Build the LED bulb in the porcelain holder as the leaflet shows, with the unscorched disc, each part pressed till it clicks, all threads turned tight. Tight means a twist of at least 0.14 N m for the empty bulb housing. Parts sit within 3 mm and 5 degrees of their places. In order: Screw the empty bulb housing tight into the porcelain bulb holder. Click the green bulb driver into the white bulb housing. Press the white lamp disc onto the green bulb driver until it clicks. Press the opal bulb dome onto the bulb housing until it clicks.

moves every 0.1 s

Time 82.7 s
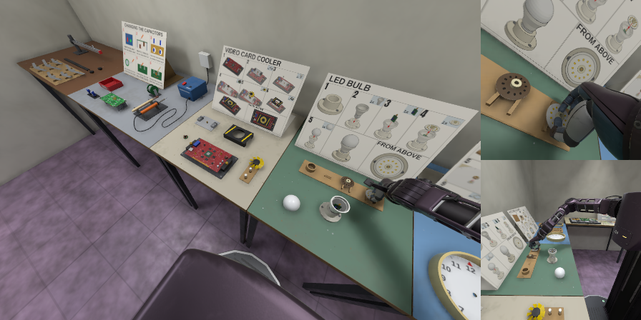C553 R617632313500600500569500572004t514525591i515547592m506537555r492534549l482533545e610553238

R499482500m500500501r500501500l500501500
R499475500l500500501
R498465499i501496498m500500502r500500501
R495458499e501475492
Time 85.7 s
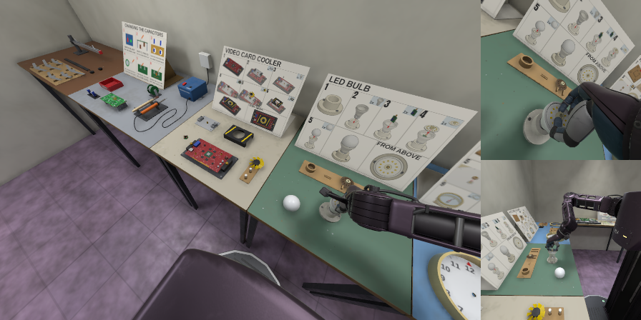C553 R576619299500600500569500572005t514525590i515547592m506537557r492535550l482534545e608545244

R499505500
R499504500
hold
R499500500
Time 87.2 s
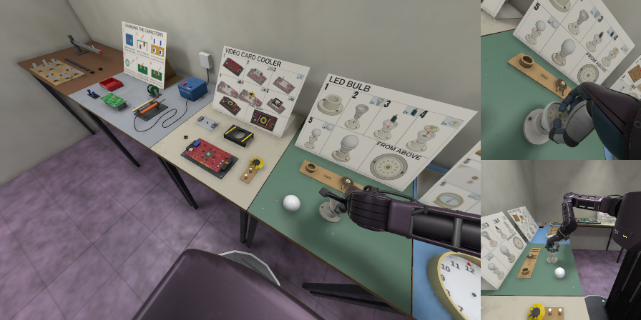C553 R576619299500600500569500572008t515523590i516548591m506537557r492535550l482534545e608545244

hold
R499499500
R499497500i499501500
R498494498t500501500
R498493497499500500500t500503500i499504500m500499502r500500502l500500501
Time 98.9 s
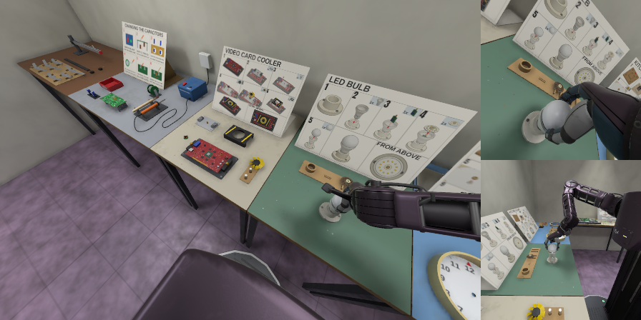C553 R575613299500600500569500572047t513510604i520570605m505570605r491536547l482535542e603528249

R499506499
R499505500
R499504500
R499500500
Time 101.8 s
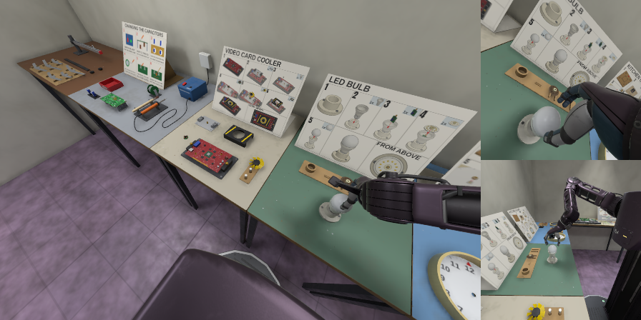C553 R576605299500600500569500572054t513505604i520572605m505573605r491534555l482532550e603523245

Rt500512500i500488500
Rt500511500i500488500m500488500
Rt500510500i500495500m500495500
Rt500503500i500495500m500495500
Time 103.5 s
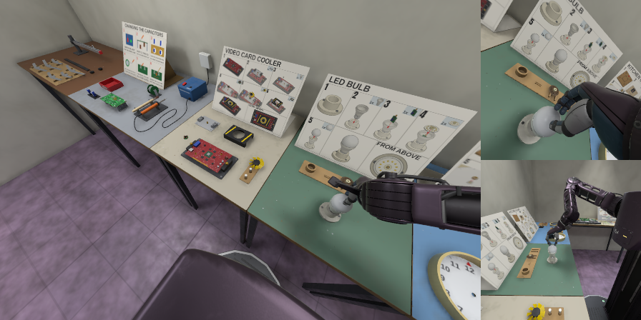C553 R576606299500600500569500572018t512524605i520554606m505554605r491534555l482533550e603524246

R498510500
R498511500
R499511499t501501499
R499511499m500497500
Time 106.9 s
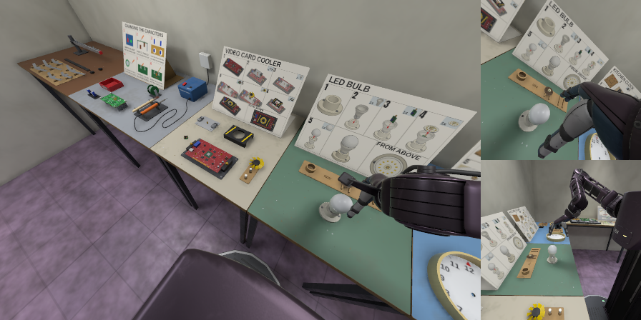C553 R571590291500600500569500572081t513490603i520589604m505589605r492534555l482533550e600512237

done
